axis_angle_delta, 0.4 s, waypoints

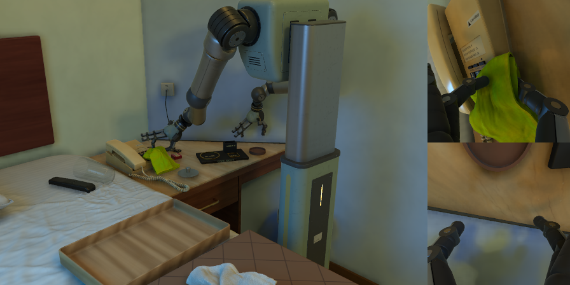R 532 -328 70, 24 -8 -97, 40 92 2, 99, tips 0 -59 145, 23 103 129, 0 57 147, -23 101 131. L 655 182 72, 42 56 -71, -19 -71 -67, 28, tips 0 25 144, 23 -95 135, 0 -21 145, -23 -98 133. Base. Camera -1055 1197 809, 74 -59 -34, -62 -78 -1

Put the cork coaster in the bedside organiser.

right position: 0.0 0.0 0.0; gripper: 10.0; thumb: 0.0 -0.1 0.1; index: 0.0 0.0 0.0; middle: 0.0 0.0 0.0; ring: 0.0 0.2 -0.1
left position: -0.4 -0.9 0.7; gripper: 3.0; thumb: 0.0 0.1 0.1; index: 0.0 -0.2 -0.2; middle: 0.0 -0.3 0.1; ring: 0.0 0.0 0.0
base: 0.0 0.0 0.0
